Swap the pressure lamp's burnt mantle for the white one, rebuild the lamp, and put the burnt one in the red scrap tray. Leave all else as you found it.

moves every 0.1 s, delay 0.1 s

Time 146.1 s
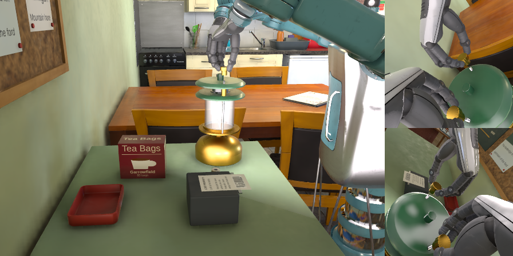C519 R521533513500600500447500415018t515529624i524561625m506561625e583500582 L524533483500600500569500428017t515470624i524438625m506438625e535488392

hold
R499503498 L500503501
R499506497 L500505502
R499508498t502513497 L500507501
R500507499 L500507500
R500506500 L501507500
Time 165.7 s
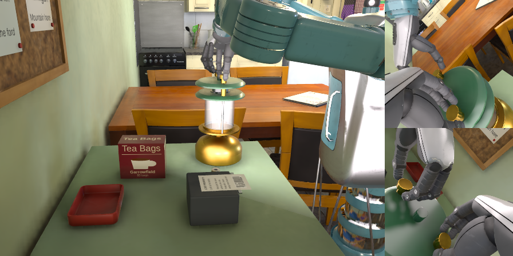C519 R521539512501600501410501456027t515526624i525568625m506568626e586489581 L524539483499600499519499402026t515474624i524432625m506432625e530505389

R499500501500452500500t500499500 L500499501501452500500
R499500501500450500500 L500499501501451500500
R499501500500447500500 L500500501501447500500e501474534
R499501500500443500500 L500500501500443500500
R499500500500440500500 L500500501500440500500e505477554
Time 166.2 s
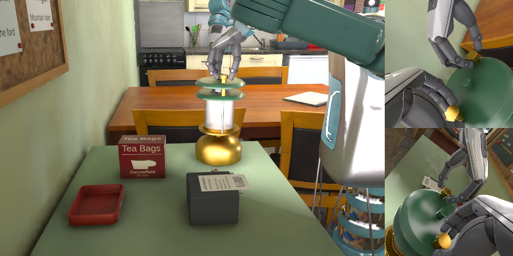C519 R521539513500600501480501402027t515526624i524568625m506568626e580503580 L524539483499600500590500455026t515474624i524432625m506432625e531494397

R499500500500439499500 L501501501500439500500e513471556
R499500499500438499500 L501500500500439500500m501500500e524463557
R500499498500452500500 L501498500500452501500e525467543
R501500499501476500500 L500499500500475501500
R500500501502493501500
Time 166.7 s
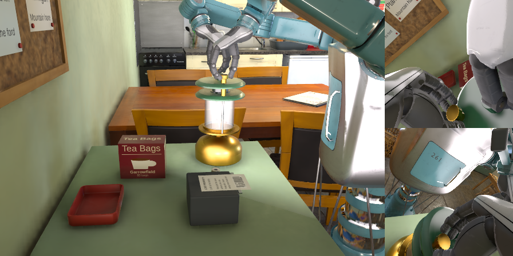C519 R521539512501600498569498428027t515526624i524568625m506568626e562506558 L524539483499600500587501548027t515474624i524432625m507432625e539478424

hold
R500500500501500500500
R500500500501501500500t500505500i500495500m500494500 Lt500495500i500505500m500505500
R499501500 L500500501500501499500
R499501500501502500500t500505500i500495500m500494500 L500500501500502499500t500495500i500505500m500506500
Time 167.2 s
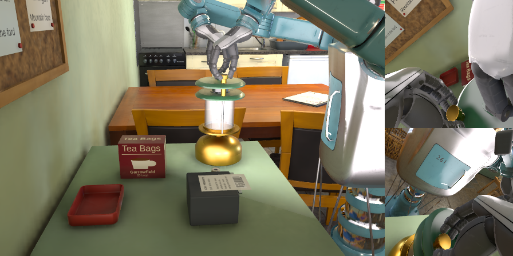C519 R521539512500600500571500429023t515528624i524566626m506566626e562506556 L524539483499600500586501550023t515472624i524434625m507435626e540477425

R499501500501502500500i500499500m500499499 Lt500499500i500501500m500501500
Rt501505498i499497499m500496498 L500500500500502500500t501494498i499503499m499504498
R500501501500501501500t501511497i499494498m500494497 Lt501488496i499506498m499506497
R500500500500508501500t502514495i499491497m500491496 L500500500500508500500t502484495i498508497m499508496
R500500500500520500500m500492497 L500500500500519500500i499507498
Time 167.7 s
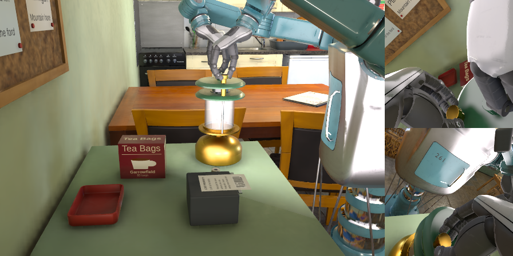C519 R521539512500600501569501427018t515531624i524564625m506564625e562506556 L524539483500600500588500547018t515470624i524436625m506436625e540478425

R500500501500535500500m500492497e518499533 L500500500500534499500t501485496i499507498m500508497
R500500501500549501500t501514496 L500500500500549499500e492505455
R500500501500558501500 L500500500501558500500
R500500501499562501500 L500500500501561500500
R500500500499560501500e536483532 L500500500500559500500e493527450
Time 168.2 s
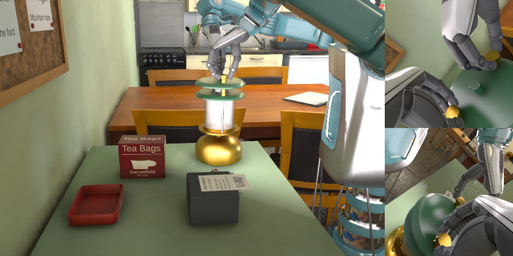C519 R521539512500600503497503400017t515531624i525563625m507563625e573505574 L524539483500600500596500471017t516469624i524437625m506437625e536480407

R500500500499555501500e531471519 L500500500500554500500
R500500500499550501500 L500500500500550499500
R501500500499548501500 L499500500500549499500
R501500500499548501500 L499500500501548500500
R500500500499549501500e500471484 L499499501501548500500t499486495e488542506
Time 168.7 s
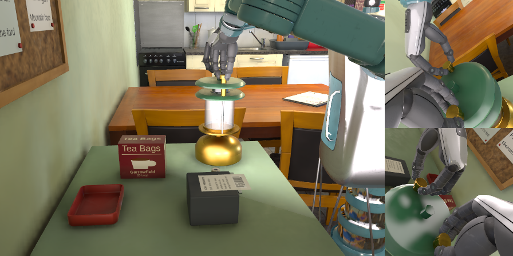C519 R521539512500600502417501445017t515531624i525563625m507563625e586492582 L524539483501600499531499405017t516469624i524437625m506437625e533494388

R500500500500551501500 L499500501500551500500e485550520
R500500500500554501500 L499500500500554500500
R500500500500557501500 L499500500500557500500
R500500500499554501500e479480454 L500500501500555501500
R500500500500534501500 L500500501500535500500
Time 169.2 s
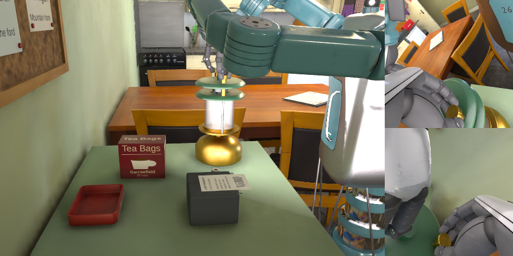C519 R521539512500600501407500537017t515531624i525563625m507563625e581478568 L524539483501600500441501420017t516469624i524437625m506437625e527513399

R500500500500513501500
Rt503515495 L501499500499502501500
hold
hold
R500499500500498500500t502510497i499495499m499495498 L500499500499498501500t499490497i499505499m500505498
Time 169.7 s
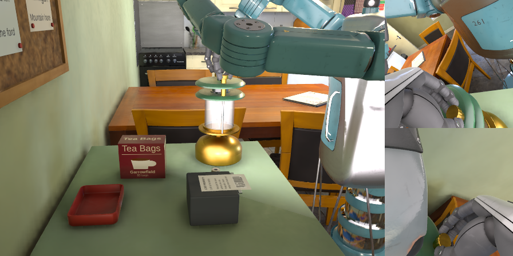C519 R521539512500600501416499555017t515531624i525563625m507563625e578475560 L524539483501600500425501434017t516469624i524437625m506437625e526514407

R500499500499494499500t500503500i500499500m500499500 L500499500499494501500t500497500i500501500m500501500
R500499500499484499500t500499500i500501500m500501500 L500499500500484501500t500501500i500499500m500499500
R500500500500473500500t499499500i500501500m501502500 L500500500500473500500t500501500i500499500m500499500
R500500500500459500500t499498500i500502500m500502500e516516535 L500500500500459500500t500501500i500498500m500498500
R500500501499448499500t499498500i500502500m500503500 L500500500500448501500t500502500i500497500m500498500
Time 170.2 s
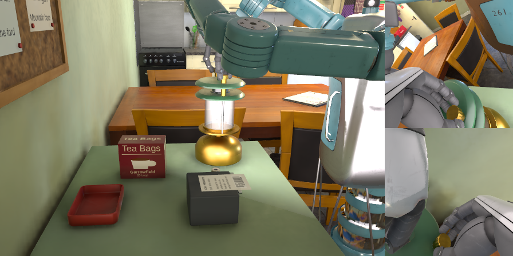C519 R521539512500600501404500528021t515529624i525564625m507565625e580477566 L524539483500600499448499414021t515471624i524435625m506435626e527513402

R500500501499446500500i500502500 L501500500500447501500
R500500501499450500500e511527526 L501500500501451500500
R499500501499452500500t500499500i499501500m500501500 L500500500501453500500m500499500
R499500501499453500500t500499500i499501500 L501500500501453500500t500501500
R499500501499453500500 L501500501501452500500
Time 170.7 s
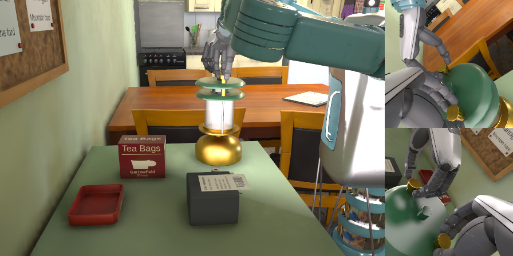C519 R521539512501600500420501440025t515527624i524567625m507567625e587491582 L524539483499600498536499407025t515473624i524433625m506433626e530505389

R499500501500450500500i500501500 L501500501501450500500e502473523
R499501500500446500500 L500500501501447500500
R499501500500443500500 L500499501500443500500
R499500500500441500500 L500500501500440500500e504479554
R499500500500439500500 L500501501500439500500i499499500e515467557
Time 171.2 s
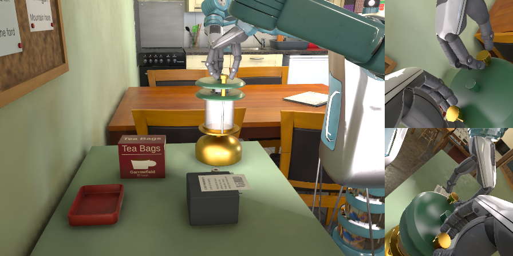C519 R521539513500600500502500400026t515527624i524568625m507568625e576504577 L524539483500600499597500476026t515474624i524433625m506433626e531492403

R499500499500438500500 L500500500500439501500e525459555
R500501499501451500500 L500499500500452501500e523470542
R500500499501475500500 L500499500500475501500
hold
hold
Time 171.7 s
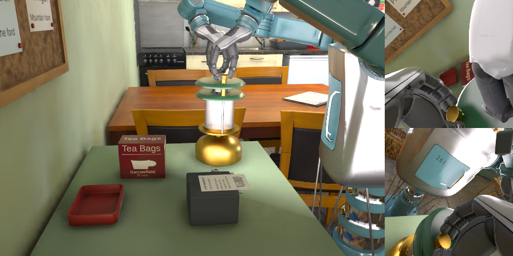C519 R520539512501600499572499430026t515527624i524568625m507568625e562506556 L524539483499600500586501551026t515474624i523432625m506433626e539479425

hold
R501500500502501501500t501505500i500495500m500495500 L501500500500501499500t500495500i500505500m500506500
R501500500502502501500 L502500500500502499500
Ri500495500m500495500 Li500505500m500506500
R500500500501502500500t500499500i500499500m500499500 L501500500500502500500t500499500i500501500m500502499
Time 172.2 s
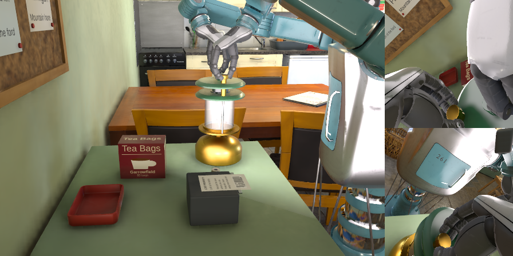C519 R521539512500600501571501429020t515530624i524565626m507565626e562505556 L524539483500600499587500549020t515471624i524435626m506436626e539479425

R500500501t500505498i499497499m500497498 Lt500495499i500504499m500505498
R500500501500503500500t501511497i499494498m499494497 L500500501500503500500t501488497i499506498m500507497
R500500501500514500500t501516495i499492497m499492496 L500500501500514499500t501485495i499508497m500509496
R500500501500527500500t501514496 L500500500501527499500
R500500500500542501500e524498540 L500500500501542500500t501485495i499509497m499510496e493503462
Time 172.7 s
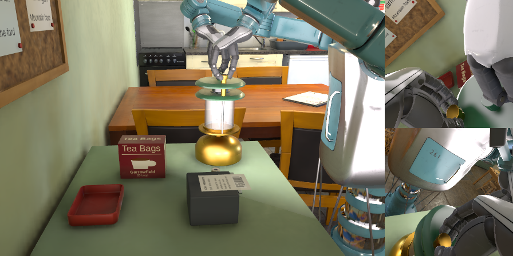C519 R521539512500600502559502420017t514532624i524563625m506564625e563506559 L524539483501600499593500536017t515469624i524436625m507437626e538479423

R501500500500555501500t503513496i498493498 L501500500501554500500i499509498
R501500501499561501500m500493498e540490547 L501499500500560500500i499508498
R501500501499561502500 L500500500500561500500
R501500500499557502500 L500500500500557500500
R500500500499552501500e527471513 L500500500500552500500e497525465
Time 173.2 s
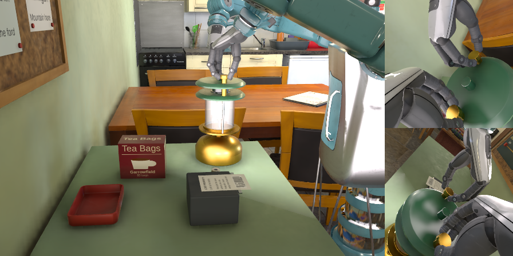C519 R521539513500600503465503406017t515532624i524564625m506564625e579502579 L524539483500600499581500441017t515469624i524437625m506437625e534486398

R500500500499549501500 L500500500500549499500
R501500500499548502500 L500499500501548499500
R501500500499548501500 L500499500501547500500e491534499
R500500500499550501500 L500499500500549501500e486548514
R500500499500552501500 L499500500500552500500e486546528
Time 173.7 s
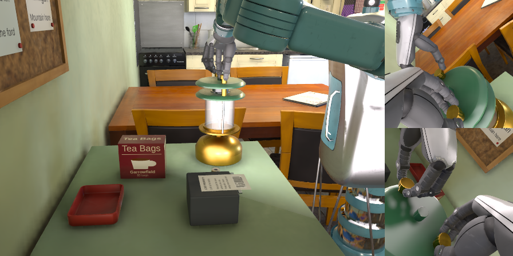C519 R521539512500600502405501468017t516532624i524564625m506563625e587486580 L524539483500600500506500400017t515469624i524437625m506437626e532501388

R500500499500556501500 L499500500500556500500
R500500500500559501500e478475452 L500500500500559500500
R500499500500545502500 L500500500500546500500
R500499500500522501500t500513496i499492498 L500500500500522500500
hold
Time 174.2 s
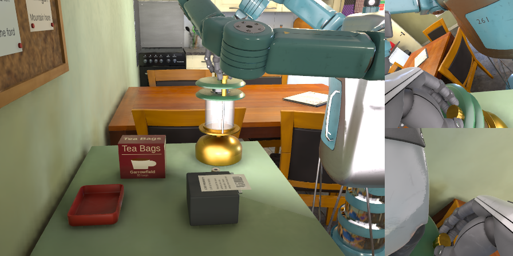C519 R521539512500600502415499553017t516531624i524563625m506563625e579474561 L524540483501600500426501433017t515469624i524437625m506438626e527515406

Rt500511497i499494498m500495498 Lt501490498i499506499m500506498
Rt500512497i498493498m500494498 Lt501489497
R500500500500498500500t500506498i499497499m500497499 L500499500500499501500t501495499i499503499m500503499
R500500500499496500500t500501500i501500500m499500500 L500500500500497501500t500499500i500500499m500500499
R500500501499488500500t500499500i500501500m500501500 L500500500500489501500t500501500i500499500m500499500
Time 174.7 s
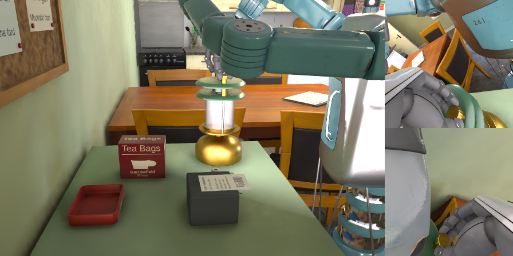C519 R521539512500600501416499554018t515531624i524563625m506563625e578474559 L524539483500600500426500433018t515470624i524436626m506437626e526514407

R500500501499477500500t500499500i500502500m500502500 L500500500500478501500t500501500i500498500m500499500
R500500500499464499500t500498500i500502500m500503500e515513532 L500500500500464501500t500502500i500498500m500498500
R501501500500451499500i500502500m500503500 L500500500500451500500t500503500i500497500m500497500
R501500501500446500500 L501499499501446500500
R500500501499448500500i500502500e514527531 L501499500501449500500m500497500e508479474
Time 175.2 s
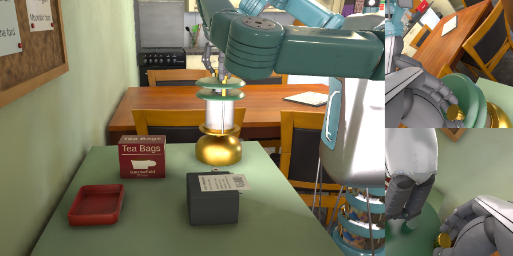C519 R521539512501600501400501497024t516528624i524566625m506567625e584479572 L524540483499600499477499403024t514473624i524433625m506434626e528513396

R499500501499451500500t500499500 L501499500501452500500
R499499500499452500500 L501500500501453500500t501500500
R499500500499453500500 L501500501501453500500m500500499
R499500501500451500500t500499500i499500500m500501500 L501500501501451500500
R499500501500448500500 L500500501501448500500
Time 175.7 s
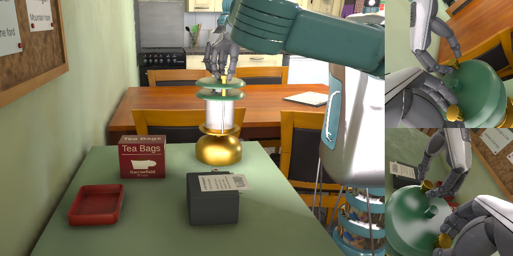C519 R521539512500600501439501421026t516527624i524568625m506567625e586494583 L524539483499600499560500420027t515474624i524432626m506432625e531502391

R499500500500445500500t500499500 L500500501501445500500e501475541
R499501500500441500500 L500500501501441500500
R499500500500439500500e462510457 L500499501500439500500e512466555
R499500499500438500500 L501500501499439500500e525453557
R500500499501444500500 L501499500499444501500e530456550
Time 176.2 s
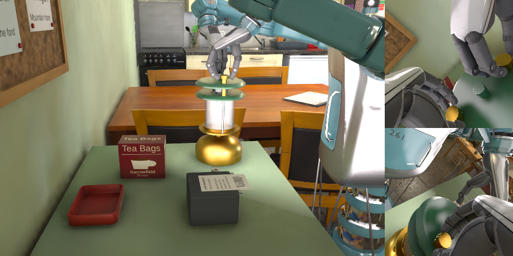C519 R521539513500600499537500407027t515526624i524568625m506568625e570505570 L524540484500600500599500511027t515474624i524432626m506432625e532489412

R500500499501466499500 L500499500500465501500e520476530
R499500500502487500500
R500500500
L501500500500500500500
hold
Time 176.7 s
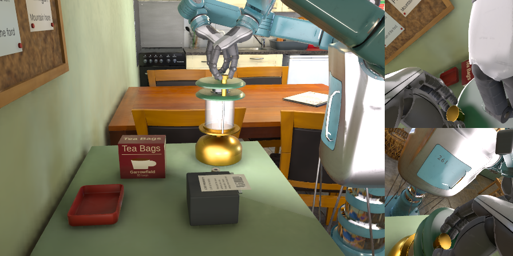C519 R521539512500600500572500431027t515526624i524568625m506568625e562505556 L524539483499600499586501551027t515474624i524432626m506432625e540477426

hold
R499500500500501500500t500502500i500497500m500497500 L500500500500501499500t500496500i500504500m501502500
R499500500500502500500t500504500i500495500m500495500 L499501500501502499500t500495500i500506500m501504500
Lt500495500
R500501500500502500500t500503500i501500500 L500500499500502500500t500498500i499505500m500504500
Rt500503501i500501500m500500499 L500500500t500500499i499501500m500504501
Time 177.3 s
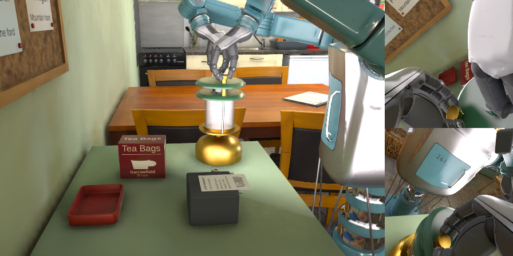C519 R521539512500600500571500429021t516529624i524565626m506565626e562505556 L524539483500600500587500550020t515471625i524436626m507435625e540477425

R500500501500504500500t500504499i499496499m500497499 L500501500500503500500t500495499i499503499m499501500
R500500501500514500500t501509497i499493498m500494497 L500501500500513500500t500489497i499506498m499503498
R500500500500526500500m500493498 L501500500500526500500t501483495i499508497m499505497
R500500500500542500500t501509497e523498539 L500500499500542499500t501483495i499509497e493503462
R500500501500555500500t501511497i499494499m500493498 L500500499500555499500m500506498
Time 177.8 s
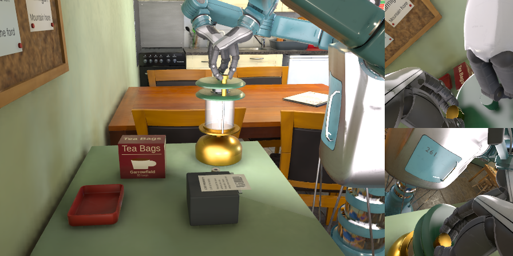C519 R521539512500600501555500416018t515531624i524564625m506564625e565506562 L524540483500600500595500531017t516469624i524437626m506437625e539478420

R501500501500561500500t501512496i499493498e539490546 L500500499501560500500e491516442
R501500501500561501500t501513496m500493497 L499500499501560500500
R501500500499557501500e535475524 L499500499501557500500
R500500500499552501500 L499500499500552500500
R500500500499549500500e521466503 L499500499500549500500
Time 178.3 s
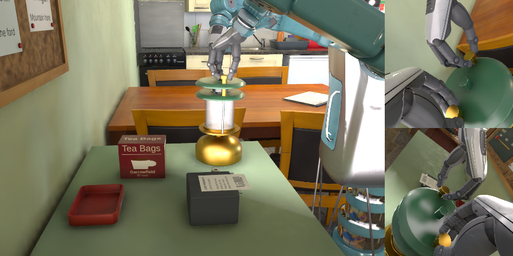C519 R521539512500600502457501410018t515531624i524563625m506563625e582498581 L524540483500600500576500435016t516469624i524438625m506437625e535487394

R501500500499548500500 L499500499501548500500
R501500500500548501500 L498500500501548499500t500485495e490537496
R500500500500550501500 L498500500500549499500e485550512
R500500499500552500500 L498500500500552500500e485548526
R500500499500556500500 L498500500500555499500
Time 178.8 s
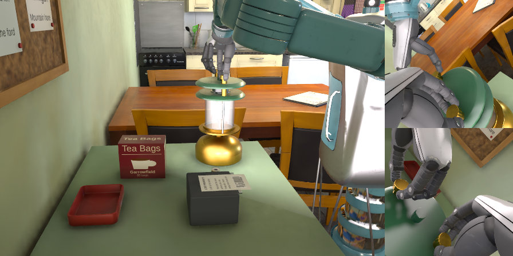C519 R521539512500600500403500476018t515531624i524563625m507564625e588481577 L524540483500600500497500400016t516468624i525437625m506437625e530505389

R500500499500559500500 L499500500500558499500
R500499500501546501500 L499500501500546499500t499486496i498510497
R500499500501522501500 L500500501500523499500
hold
Rt501508498i499496499m499495499
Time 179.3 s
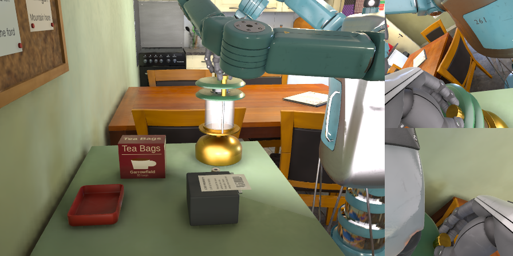C519 R521539512500600500416500554018t515531624i524563625m507563625e580472559 L524540483500600501426501433016t516468624i525437626m506436625e526514407

hold
hold
hold
Rm500496498 L499500501
Rt501509497
hold
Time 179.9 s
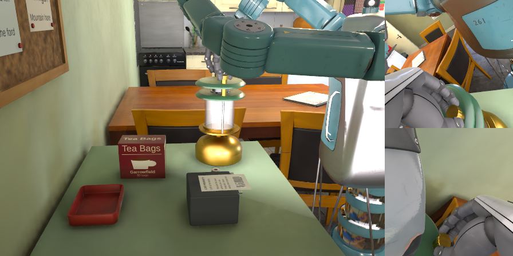C519 R521539512500600500416500554018t516531624i524564625m506563625e580472559 L524540483501600500426501433017t515469624i524438625m506437625e526514407

hold
Rt501509498i499495499m500495499 Lt499486496
R500499500500499499500t501504499i499497499m500498499 L500499501500498501500t499493498i499504499m500503499
R500499501500495499500t500499500i500501500m500501500 L500499501500494501500t500501500i500499500m500499500
R500499501500484499500e507502513 L500499501500485501500
R500499501499473500500t500499500i500502500m500502500 L500500500500473500500t500501500i500498500m500498500
R500500501499459500500t500498500i500502500m500502500 L500500500500458500500t500501500i500498500m500498500e505491465
R501501501499448500500 L500500500500448500500t501503500i500497500m500497500
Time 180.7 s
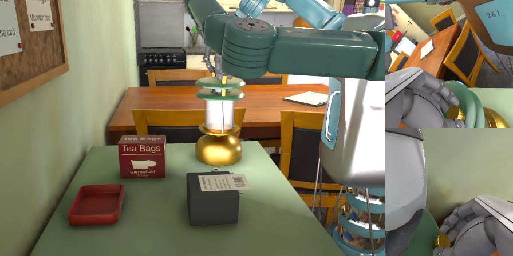C519 R521539512501600500406501534021t516529624i524565625m506565625e582474565 L524540483499600500442499418021t515471625i525436626m506435625e527514402

R501500501499447500500e516527537 L501499500501447500500
R500500501499450500500i500501500m500502500 L501499500501451500500t500502500m500499500
R499500500500452500500 L501500500501453500500
R499501501499453500500m500501500 L501500500501453499500i499499500
R499501501499453500500t499499500 L501500500501452499500
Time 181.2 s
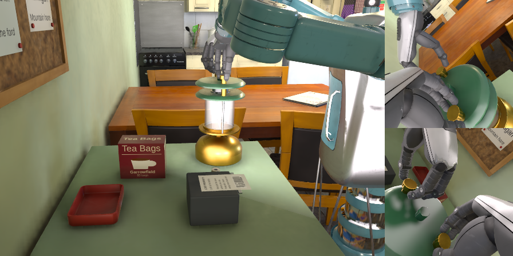C519 R521539512501600501415501447025t516527624i524567625m506567625e588487581 L524540483499600499529499404026t516474625i525433626m506433625e531504389

R499500501500450500500 L500500501501450500500e501475523
R499500500500446500500 L500500501500447500500
R499500500499443500500t500499501 L500499501500443500500
R499501500499440500500 L500500501500440500500e505477554
R499501500500439500500 L501500501500439500500e514469557
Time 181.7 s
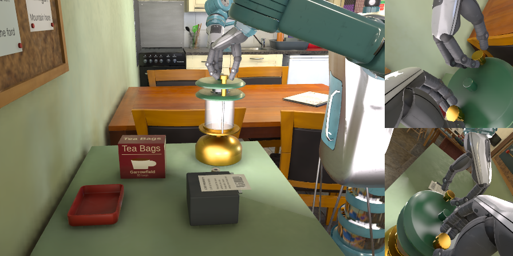C519 R521539513501600500491500400027t515526624i524567625m506568625e576502577 L524540483500600500594500466027t515474625i524432626m506433625e531492403

R499500499501438500500 L501500501499439500500e525460556
R500499499501451500500 L501499500500452501500e524468543
R501500499501475500500 L500499500500475501500
hold
hold
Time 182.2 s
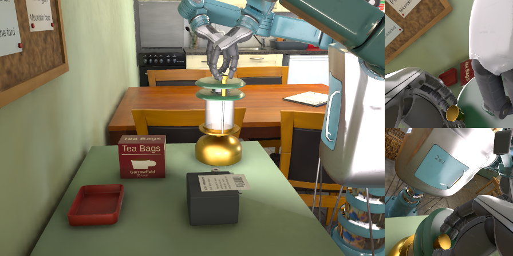C519 R521539512501600499572498430027t515526625i524567625m506568625e562505556 L524539484499600500586501551027t515474625i524432626m506433625e539478425

hold
R500500500501501501500t500506500i499495500m501495500 L501500500t500495500i500506500m500505500
R499501500501501501500 L501500500500501499500
R499501500501502501500t500506500i500495500m500495500 L500500500500502499500t500495500i500507500m500505500
R499501500501502500500t500502499i500499499m500499499 Lt500499499i500502499m500501499
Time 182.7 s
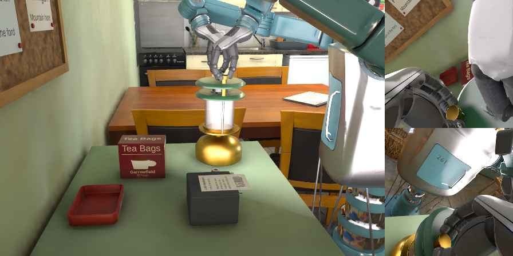C519 R521539512500600500571500430021t515529625i524565626m507566626e562505556 L524539484500600500586500551020t515471625i524435626m506435626e539479425

R499501501500502500500t500507498i499497499m499496498 L500501501500502500500t500494498i499504498m500503498
R500501501500504500500t501513496i499494498m500494497 L501501501500504500500t501488497i499506498m500505498
R500500501500514500500t501515495i499492498m500492497 L501500500500514500500t501487496i499507498m500506498
R500500501500526500500i499492498e514500526 L500500500500527500500t501487496i499508498m500506498
R500500500500542501500t502512496 L500500500500542500500m500507497e493502462
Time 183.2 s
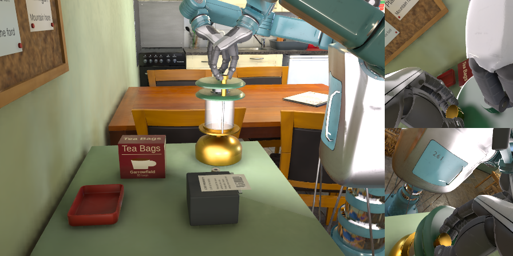C519 R521539513500600501564501423017t515532624i524564625m507565625e563505559 L524540484500600500591500542018t516469624i524436626m506436625e539479423

R500500500500555501500t502513496i498492498m499492497 L500500500501554499500t501487496
R500500501500561501500e539490545 L500500499501560499500e491517441
R500500501499561501500 L500500499500561500500
R500500500499556501500e535474524 L500500499500556501500
R500500500499551501500 L499500500500550500500
